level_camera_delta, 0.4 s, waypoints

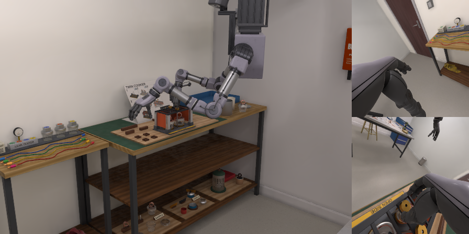R 11 696 2717, 0 100 0, -32 0 -95, 43, tips 15 17 124, 23 76 126, 5 75 125, -11 40 66, -27 37 59. L -194 570 1977, -11 99 4, 91 9 41, 96, tips 15 12 123, 26 -105 124, 5 -106 125, -16 -106 122, -40 -102 103. Base. Camera 897, 0 28 96, 100 0 0

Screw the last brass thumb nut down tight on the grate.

R501506500500469500494t500503500i500498500m500498500r500500501l500500501 L500500500t500500500 B500500500
